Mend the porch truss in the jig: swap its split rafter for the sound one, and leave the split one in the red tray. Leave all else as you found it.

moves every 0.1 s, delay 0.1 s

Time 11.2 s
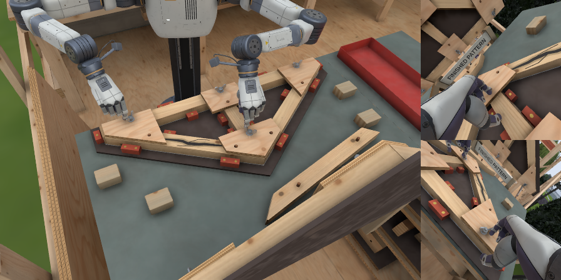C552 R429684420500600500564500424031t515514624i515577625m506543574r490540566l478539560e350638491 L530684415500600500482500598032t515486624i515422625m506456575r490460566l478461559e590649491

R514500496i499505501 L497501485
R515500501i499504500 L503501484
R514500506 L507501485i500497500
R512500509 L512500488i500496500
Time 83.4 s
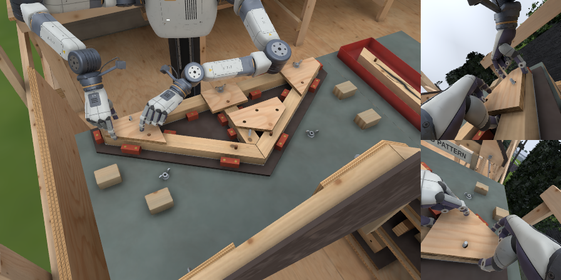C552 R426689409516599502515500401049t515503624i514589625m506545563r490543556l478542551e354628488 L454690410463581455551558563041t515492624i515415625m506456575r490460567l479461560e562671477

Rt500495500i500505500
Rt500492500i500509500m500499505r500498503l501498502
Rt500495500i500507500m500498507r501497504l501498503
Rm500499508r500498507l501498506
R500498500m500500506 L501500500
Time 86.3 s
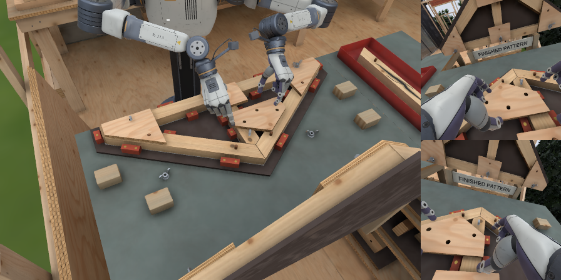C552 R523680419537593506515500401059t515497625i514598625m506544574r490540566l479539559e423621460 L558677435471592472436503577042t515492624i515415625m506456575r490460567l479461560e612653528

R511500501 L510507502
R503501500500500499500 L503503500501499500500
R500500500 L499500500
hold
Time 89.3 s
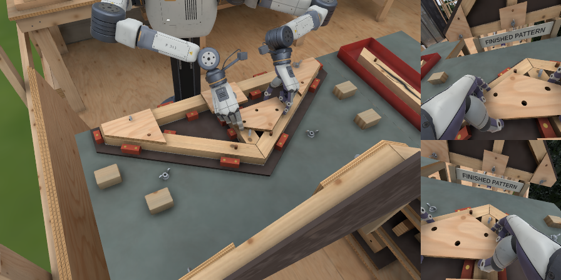C552 R528689420539592506515500401049t515503625i515589625m506544575r490540566l479539559e426627459 L562689436471592474433500574048t515497624i515412625m506456574r490460565l478461559e612655531

Rt501506500i501492500m500500497r500500498l500500499 Lt501489500i501511500m500500497r500500497l501499497
Rt501509500i501488500m500500497r500500497l501500497 Lm500500497r500500497
R500496500i501490500m500500497 L500496500m500500497r500500497l500500498
R500488500t500511500i500489500m500500497r500500497l501501497 L500489500m500500497r500500497l500500498
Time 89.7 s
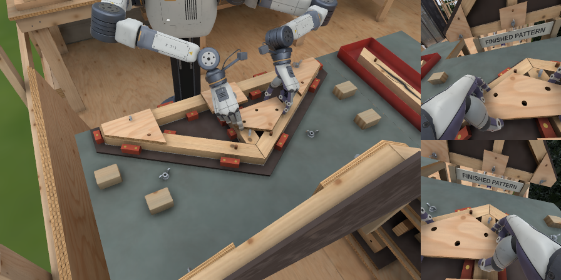C552 R528689420538592506515500401046t515504625i515588625m506544572r490540563l479539557e426627459 L562689436471592474433500574046t515496624i515413625m506456570r490460561l479460555e612655531

R499481499i501489500m500500497r500500497 L499482499
R499478498m500500497l500500498 L498478497t500490500m500500497r500499497l500499498
R497481490t501511500m500500497r500500497l500500498 L496480490e497495487
R493487478 L493486478m500500497l500499498
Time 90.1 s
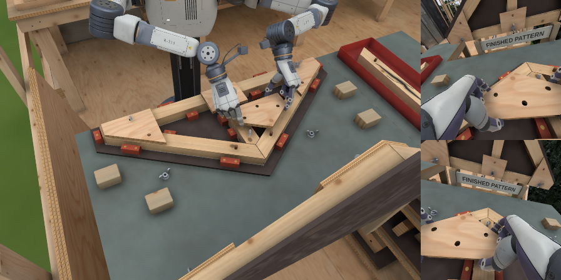C552 R527682419538592506515500401046t515505624i515588625m506544568r490540560l479540555e425623460 L561682435471592474433500574046t515496624i515413625m506456566r490460558l479459553e611654528

R490493468m500500497r500501497l500501498 L490494468m500499497r500499498
R488499463e500508498 L487499463
R487500462m500500497l500501498e501509498 L487500462
R487500463m500501498r500501499e503509498 L488499463r499498499l500499499
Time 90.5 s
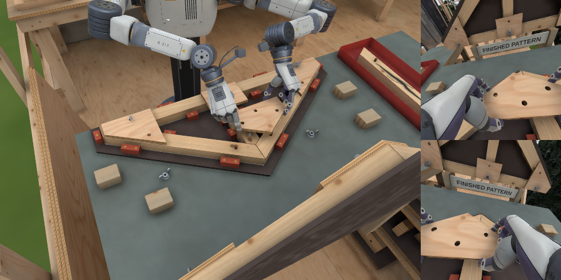C552 R522679403538592506515501401046t515505624i515588625m506544564r490541557l478541552e424626459 L557680420471592474433500574047t515496624i515413625m506455563r490458556l478459551e605656513

R490501470e504510498 L490501470
R494504480 L493504480
R497505491r499501499l500501499 L497505491
hold
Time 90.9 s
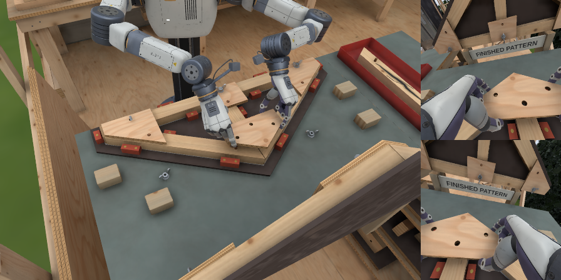C552 R520680394538592506515501401047t515505625i515588625m506545563r490542557l478541551e426630459 L554681410471592474433500574047t515496624i515413625m506455563r490457555l478458551e601657506

R500500500 L500500500
hold
hold
R500503500500501500500 L500503500
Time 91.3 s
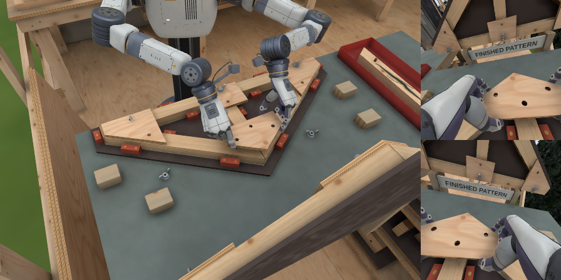C552 R519681394539592506515500401047t515505625i515588625m506545563r490542556l478542550e426630458 L554681410471592474433500574047t515496624i515413625m506455563r490457555l478458551e601657506

R501506501 L501506500499501500500
R501508501 L501508500
R500508500 L500508500
R500508500 L500508500
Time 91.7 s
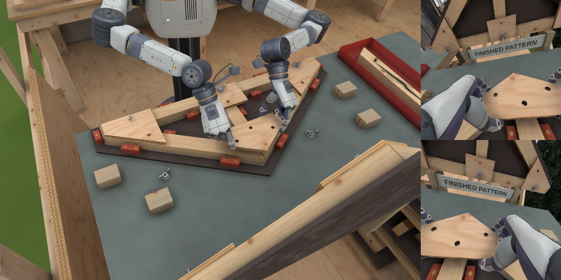C552 R520684394539592506514500401047t515505624i515588625m506545563r490542556l478542550e426631458 L554684410471592473433501575047t515496624i515413625m506455563r490457555l478458551e601659507

R500508500 L500508500
R500507500 L500508500
R500506500 L500507500
R500504500
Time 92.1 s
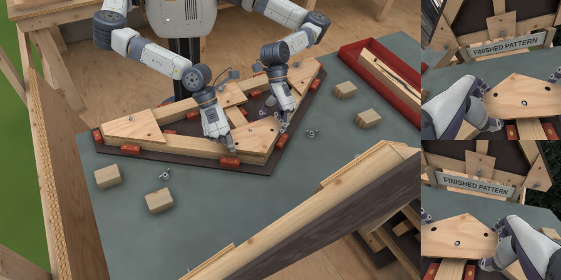C552 R520686394539592506514500401047t515505624i515588625m506545563r490542556l478542550e426633458 L554687410471592473433500575047t515496624i515413625m506455563r490457555l478458551e601660507

hold
hold
hold
R500502500 L500502500
R500504500 L500504500
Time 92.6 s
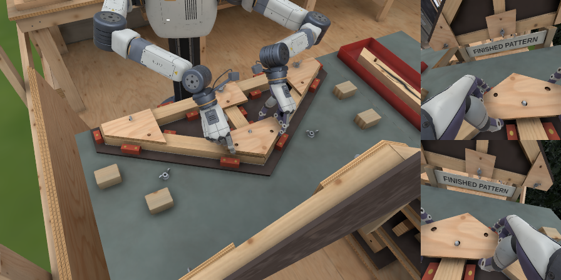C552 R520687394539592506514500401047t515505624i515588625m506545563r490542556l478542550e426633458 L554687410471592473433501575047t515496624i515413625m506455563r490457555l478458551e601660507

R500505500 L500506500
R500504500 L500505500
hold
hold
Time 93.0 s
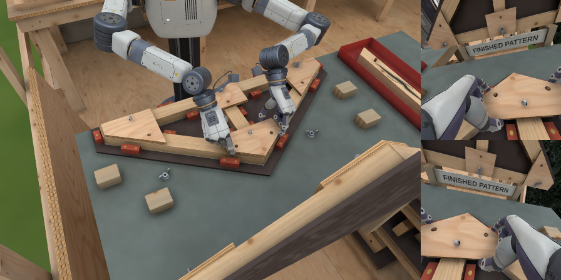C552 R520689394539592506514500401047t515505624i515588625m506545563r490542556l478542550e426634458 L554689410471592473433501575047t515496624i515413625m506455563r490457555l478458551e601661507

R500500500
hold
Rt501508500i500492500 Lt500492500i501508500
Rt500503500i500497500 Lt500497500i500503500
Rt500499500i500501500 Lt500501500i500499500
Rt500497500i500503500 Lt500503500i500497500
Rt500495500i500505500 Lt500505500i500495500
Rt500492500i500509500m500499505r500500503l501498503 Lt500508500i500491500m500501505r500502504l500502503
Rt500495500i500507500m500498507r500499504l500499503 Lt500505500i500494500m500502507l501503505
